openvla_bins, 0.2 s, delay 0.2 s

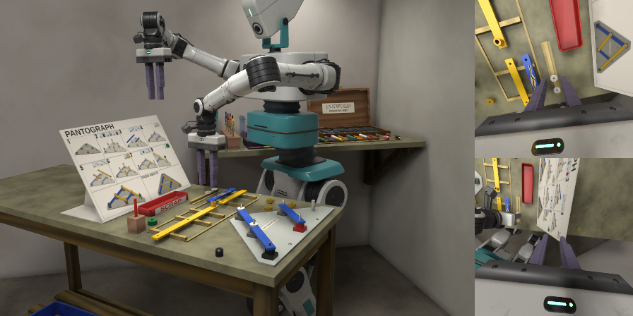R -292 -223 1485, 2 98 21, -84 -10 53, 31. L -101 83 1417, 2 98 22, -81 -11 57, 38. Base. Camera 435, -2 -98 -22

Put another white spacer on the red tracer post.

128 128 128 128 128 128 62 127 136 129 127 129 128 75 128 128 128
